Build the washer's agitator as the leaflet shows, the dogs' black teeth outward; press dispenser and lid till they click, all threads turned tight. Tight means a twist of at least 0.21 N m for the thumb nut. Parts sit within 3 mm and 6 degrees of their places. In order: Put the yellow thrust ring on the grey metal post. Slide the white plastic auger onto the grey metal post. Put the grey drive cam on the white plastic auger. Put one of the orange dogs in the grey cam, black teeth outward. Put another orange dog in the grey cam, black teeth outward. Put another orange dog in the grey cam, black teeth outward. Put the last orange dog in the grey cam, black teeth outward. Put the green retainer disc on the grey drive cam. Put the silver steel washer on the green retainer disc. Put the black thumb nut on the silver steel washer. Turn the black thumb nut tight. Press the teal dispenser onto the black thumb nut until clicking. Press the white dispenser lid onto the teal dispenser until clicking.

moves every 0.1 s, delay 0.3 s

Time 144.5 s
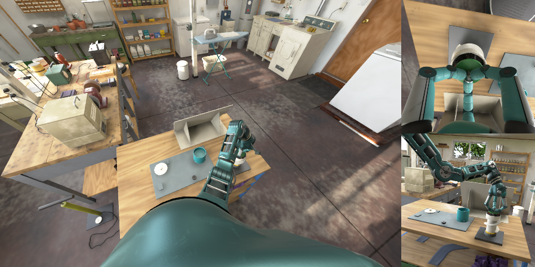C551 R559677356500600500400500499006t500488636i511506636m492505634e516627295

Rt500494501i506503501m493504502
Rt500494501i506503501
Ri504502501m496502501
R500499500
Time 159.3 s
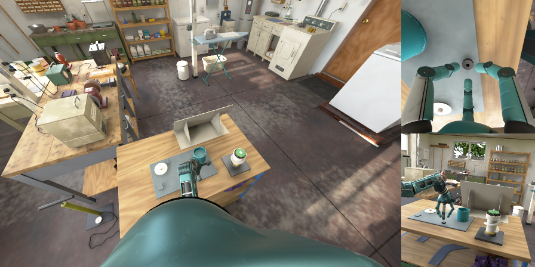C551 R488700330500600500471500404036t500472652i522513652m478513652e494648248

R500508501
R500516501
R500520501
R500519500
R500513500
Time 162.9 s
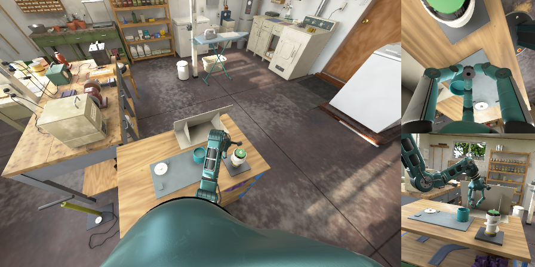C551 R530672353500600500435499424024t500480652i518511652m482510652e504639281

R535496500500512499500
R523500500500508499500
R513500500501505499500
R505500500
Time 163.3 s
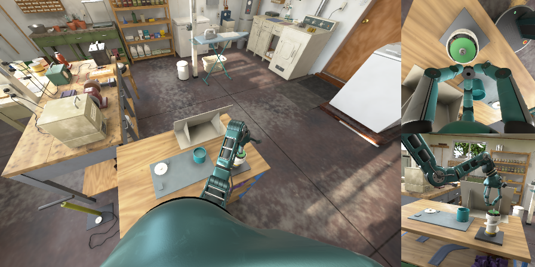C551 R552666356499600499419499442024t500480652i518511652m482510652e514632290

hold
hold
hold
hold
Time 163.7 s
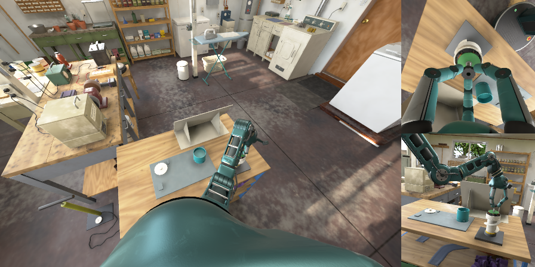C551 R559665356500600500414500449024t500480652i518511652m482510652e517631291

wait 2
R501504500
R501508499499500501500
R501510499
R500508500
R500507500
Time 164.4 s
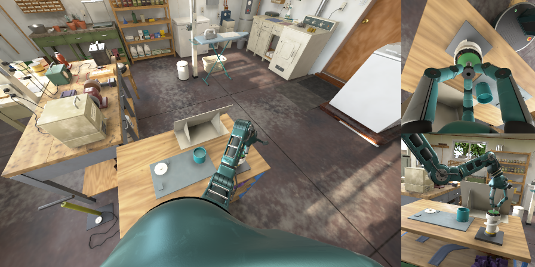C551 R559666356500600500414500449024t500480652i518511652m482510652e517631291

R500506500
hold
hold
hold
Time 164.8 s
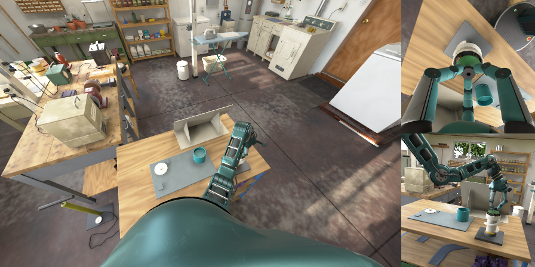C551 R560670356499600499414499449024t500480652i518511652m482510652e517631290

R500500500t500504498i494496497m505497498
Rt500499500i499500500m501500500
Ri501500500m499500500
Rt500499500i501501500m499501500
Rt500498500i502501500m498501500
Rt500497500i502501500m498501500
Rt500492500i506504500m493504500
Rm494503500
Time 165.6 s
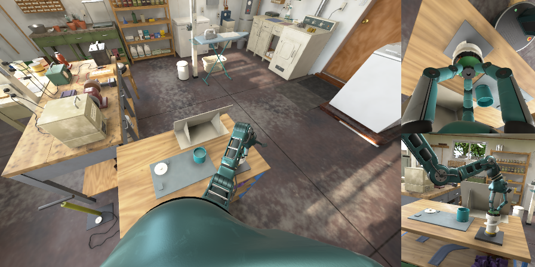C551 R560670356499600499414499449028t500479652i520512652m481511652e517631290

hold
Rt500498500
R498501499501499500500
R494502496501497499500
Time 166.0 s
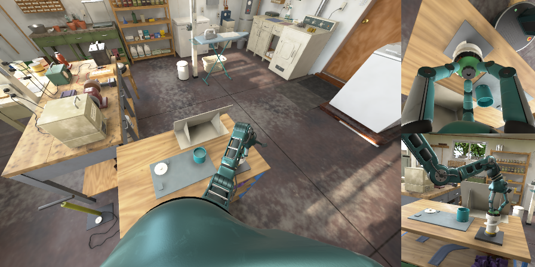C551 R560671356499600499414499449041t500471652i525515652m475514652e517631290

R493503491500496499500
R495502486
R497500483
R494501482
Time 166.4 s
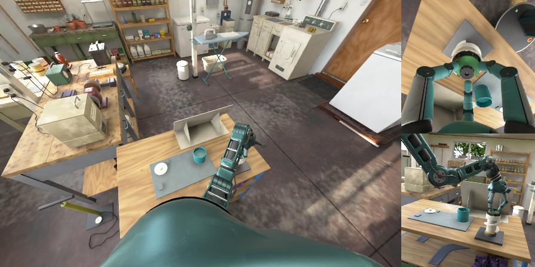C551 R558671354500600500415500447044t500470652i526515653m474515652e516632288

R489501485t500504499
R483501490t500506499
R480501498t500507498
R479500506t500508498
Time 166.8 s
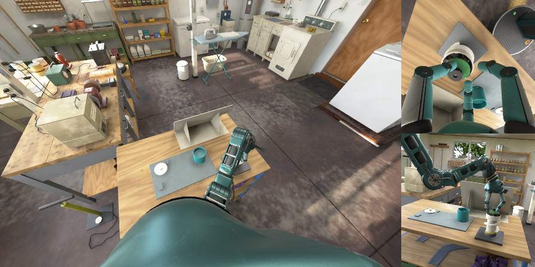C551 R557671348501600500416501446047t500465653i526515653m474515652e514636283

R482500515t500506498
R489500521t500501500
R497501521t500497501
R506501518t500495502
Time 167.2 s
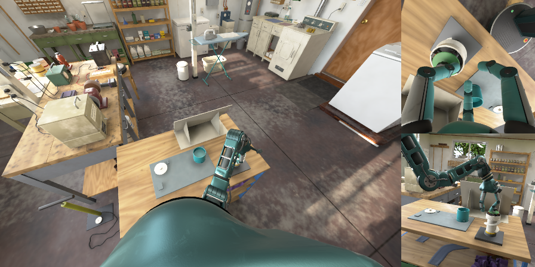C551 R550671348500600500416500446041t500474651i526515653m474515652e511638282

R512500513t500494502
R517500508t500492503
R519500501t500491503
R519500494t500492502
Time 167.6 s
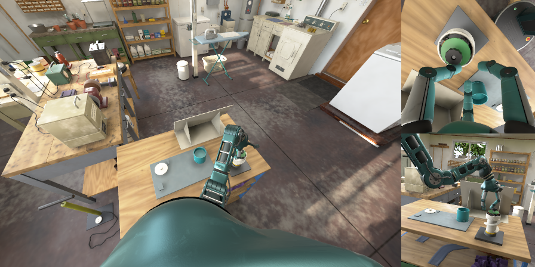C551 R550671354500600500416500445039t500476650i526515653m474515652e512635286

R516501487
R510501483
R502499483
R494499484t500502499
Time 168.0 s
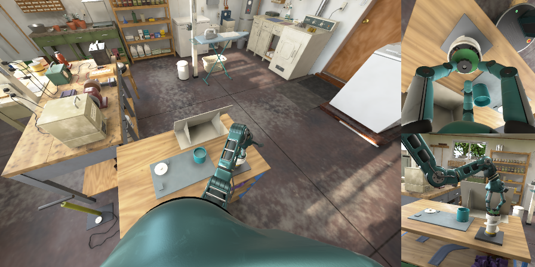C551 R556671354500600500416500445046t500466653i526515653m474515652e515633288

R488500487t500504499
R484501492t500505499
R482501499t500507499
R481500507t500508498
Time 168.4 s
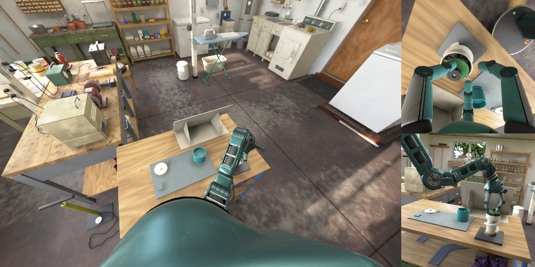C551 R556671348500600500416500445048t500464654i526515653m474515652e514636284

R481500515t500508498
R485500522t500506498
R494500524
R505501520t500497501
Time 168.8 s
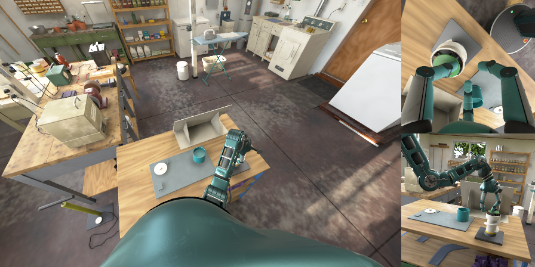C551 R550671348500600499415500447043t500471652i526515653m474515652e510638283

R513500513t500496502
R517499507t500495502
R517499499t500495502
R518500493t500494501
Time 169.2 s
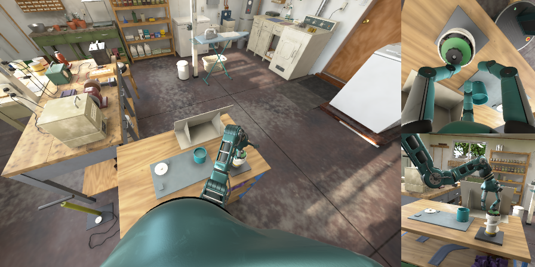C551 R550672354500600499416500446041t500475651i526515653m474515652e512635285

R516501487t500496501
R511501482t500499500
R502500481
R494499483t500502499
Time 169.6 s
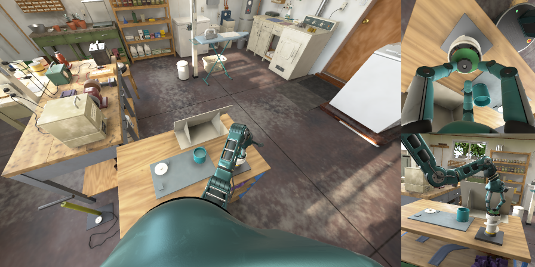C551 R556671355500600500416500445045t500468653i526515653m474515652e515633288

R488500487t500503499
R484500493t500505499
R482501499
R480500507t500507498
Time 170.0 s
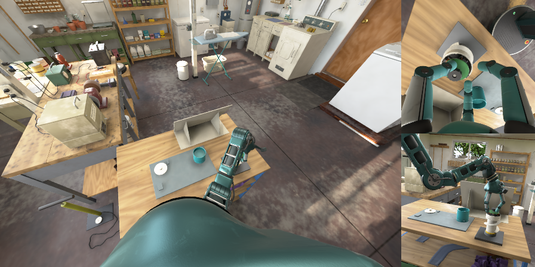C551 R556671348500600500416500445047t500465653i526515653m474515652e514636284

R481500515t500507498
R485500522
R495500523
R505501519t500496501
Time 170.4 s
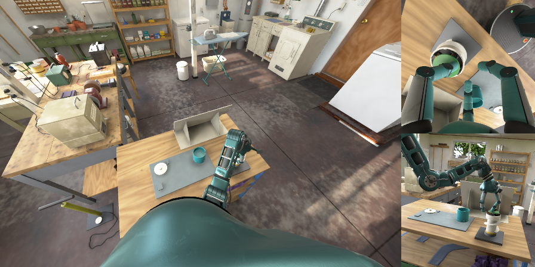C551 R550672348500600499415500447043t500471652i526515653m474515652e511638283

R509500512t500496501
R507499505t500495502
hold
R501499499t500495502
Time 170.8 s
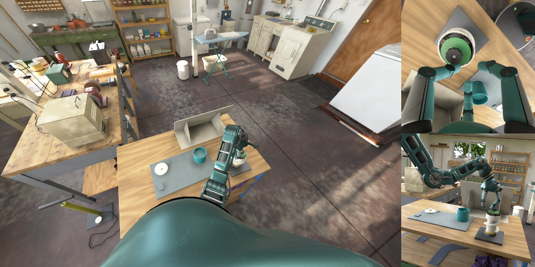C551 R550672354500600499416500445041t500474651i526515653m474515652e512635285

hold
R505500500t500496501
R512500501
R517500499
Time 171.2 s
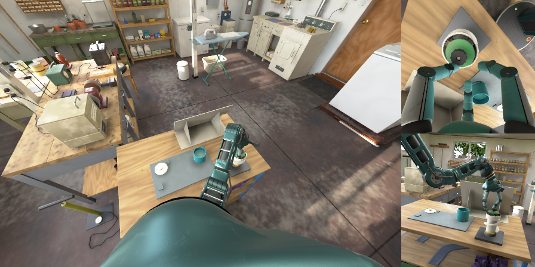C551 R551671355500600500416500445043t500471652i526515653m474515652e513634288

R518500494
R515500488
R509500483
R501500482t500501499
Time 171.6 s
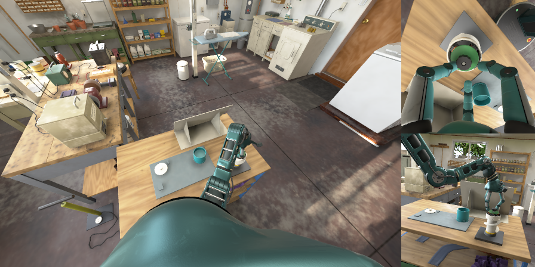C551 R555671356500600500416500445045t500468653i526515653m474515652e514633288

R494500484t500502499
R489501487t500504499
R484500492t500505499
R481500499t500507498
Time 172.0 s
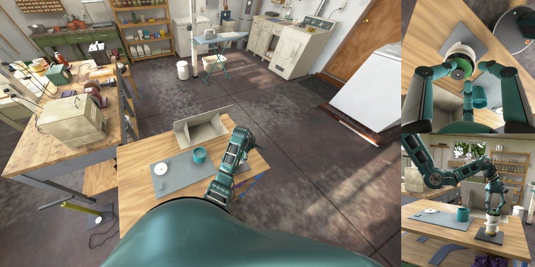C551 R557671350500600500416500445047t500465653i526515653m474515652e515635285

R480500506t500508498
R481500515t500508498
R486500522t500505499
R495500523
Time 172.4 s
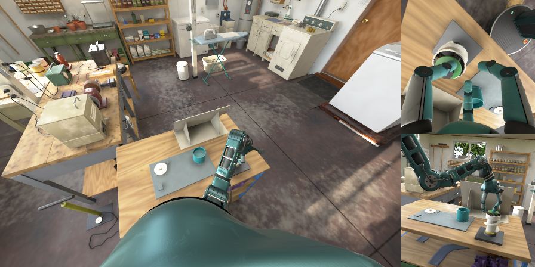C551 R552671347500600499416500446046t500467653i526515653m474515652e511638282

R505501519t500497501
R513500513t500496501
R517499507t500495502
R518499499t500494502
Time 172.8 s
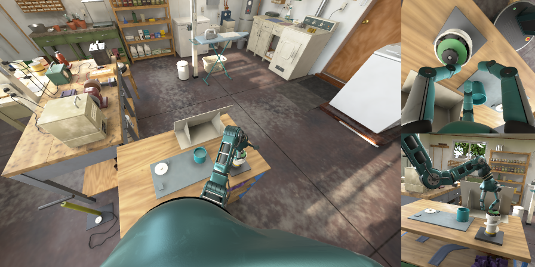C551 R549672353500600499416500446040t500475651i526515653m474515652e512636284

R518499493t500494502
R515500487t500496501
R510501482t500499500
R502500481
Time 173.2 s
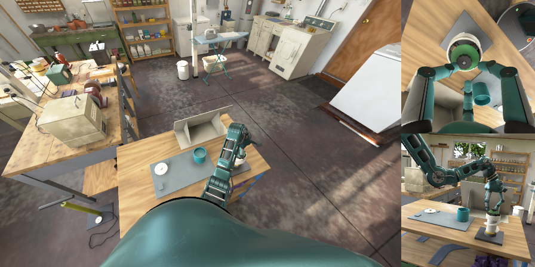C551 R555671356500600500417500445044t500470653i526515653m474515652e514633288

R495500483t500502499
R488500487t500503499
R483500490t500504499
R489500493t500506499
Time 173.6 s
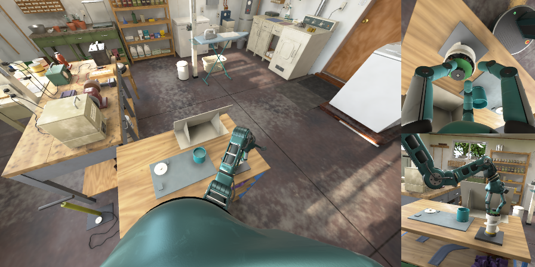C551 R557671350500600500416500445047t500466653i526515653m474515652e514635285

R503500497t500507499
R515500504
R519500514t500500499
R514500521t500499500
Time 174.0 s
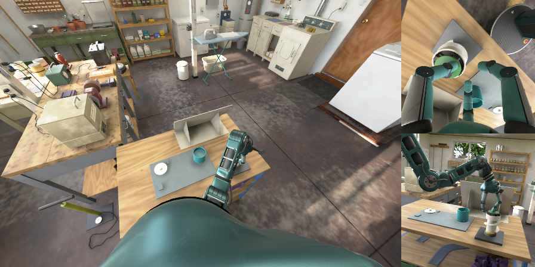C551 R553671346500600500416500446044t500469653i526515653m474515652e512638281

R506500525
R499500521
R497499511
hold
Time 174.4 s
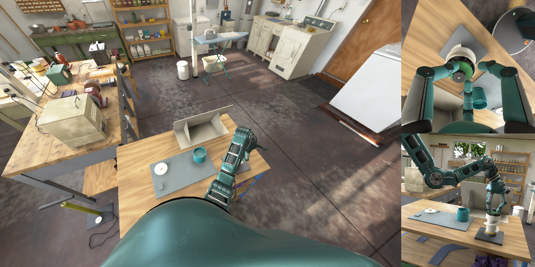C551 R560672351500600500416499445044t500470652i526515653m474515652e516635285

hold
hold
hold
hold
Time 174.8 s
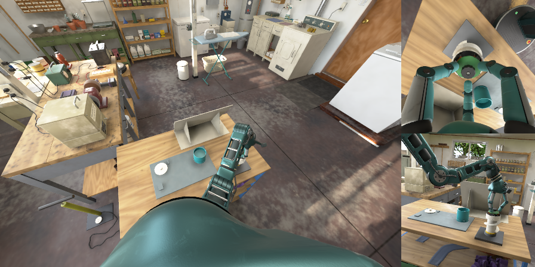C551 R559671355500600500416500445044t500470652i526515653m474515652e517632289

hold
hold
hold
R497500498
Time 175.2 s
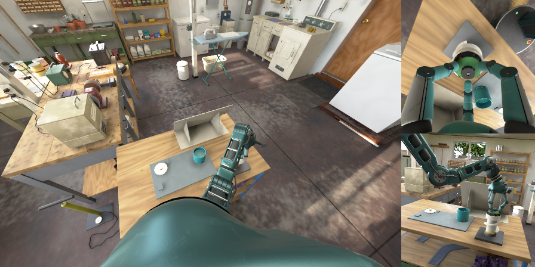C551 R559671355500600500416500445044t500470652i526515653m474515652e517632289

R495500495500499500500
R495500489
R497500484
R495500482
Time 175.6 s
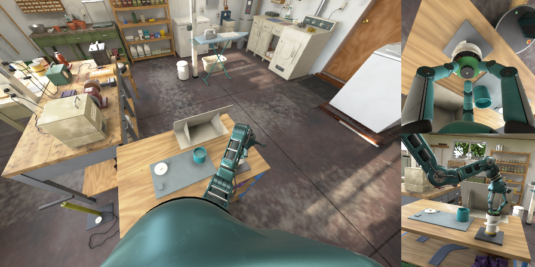C551 R558671355500600500416500445044t500470652i526515653m474515652e516632289

R492500483
R486500488t500505499
R482501494t500507498
R480500503t500507498
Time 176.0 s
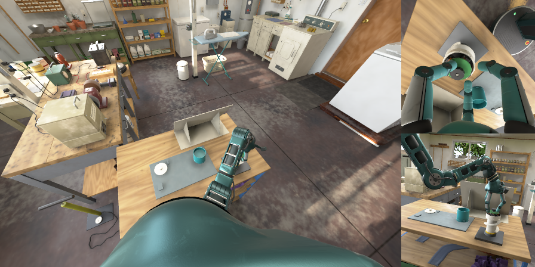C551 R557671349500600500417500445047t500465654i526515653m474515652e514636284

R480500510t500508498
R484499518
R491500522
R501501520t500497501
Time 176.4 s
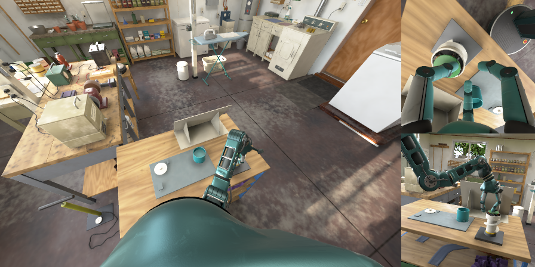C551 R551672347500600499416500446043t500471652i526515653m474515652e511638282

R509500516t500496501
R515499509t500495501
R518499504t500493502
R519500497t500493502
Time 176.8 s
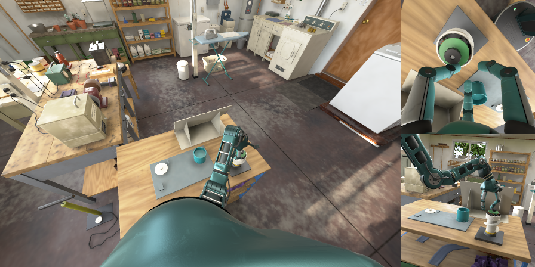C551 R549672353500600499417500445040t500476651i526515653m474515652e512636285

R519500491t500494502
R513501484t500497501
R506500481
R498500482t500501500
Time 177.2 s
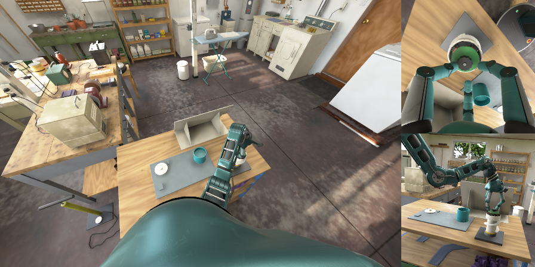C551 R556671355500600500417500444045t500468653i526515653m474515652e515633288

R492500485t500503499
R486500488t500504499
R484500491t500505498
R496500495t500507498
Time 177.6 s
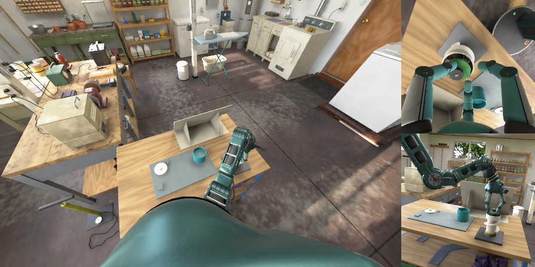C551 R557671349500600500417500445047t500465654i526515653m474515652e514636284

R510500501t500507498
R518500510
R516500518500497500500t500499500
R509500523500483500500t500498501
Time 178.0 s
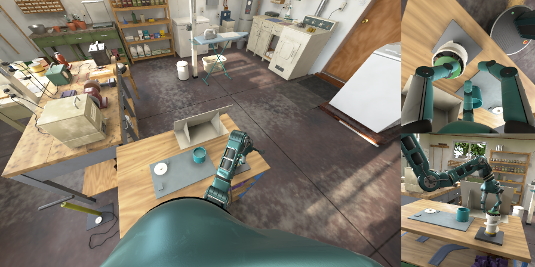C551 R554671346500600500417500445044t500470652i526515653m474515652e512638281

R502500524501470500500
R499499516501476500500
R498498506501489500500
hold
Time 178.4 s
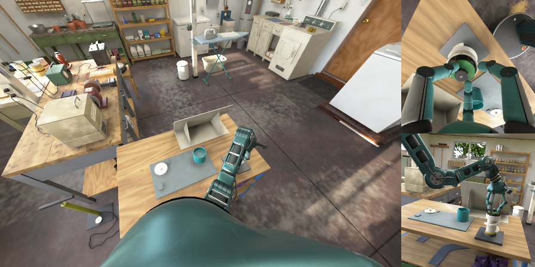C551 R559672352500600499426499433044t500470652i526515653m474515652e516634285

hold
hold
hold
hold
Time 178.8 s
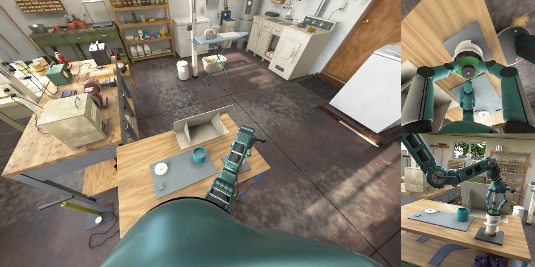C551 R559671356500600500438500422044t500470653i526515653m474515652e518633287

R500500500
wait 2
R500500500500501500500t500505500i496497500m504498500
R500501500500503500500
R500501500500503500500t500505500i496497500m504498500
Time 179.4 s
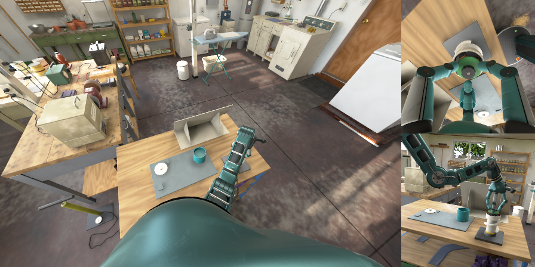C551 R559671355500600500437500422044t500470653i526515653m474515652e518633286

R499500500500503500500t500505500i495497500m504498500
R500500500500503500500t500505500m504498500
R500500500500503500500t500505500i495497500m504498500
R500500500500503500500t500505500i495497500m504498500
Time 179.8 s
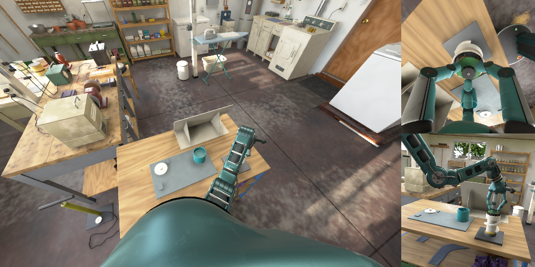C551 R559672355500600500435500424034t500475653i522513653m478513652e518633286

R500500500500505500500t500500499i500500499m504498500
R499500500500518500500t500502499i497498499m501499500
R499500500499533500500t500512495i485491492m513492493
R500500500499541500500t500520491i476486486m522487486
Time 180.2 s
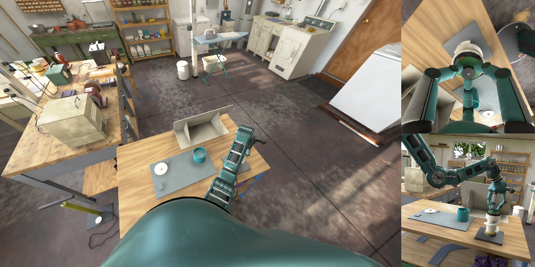C551 R559671356500600500432500427026t500479653i519511653m481511653e518633287

R500500500500543500500t500522489i474485484m524486484
R499499500500543499500t500523487i472484481m526485482
R499499500500543500500t500526486i470482479m529483480
R499499500499543500500t500527485i469482477m530483478
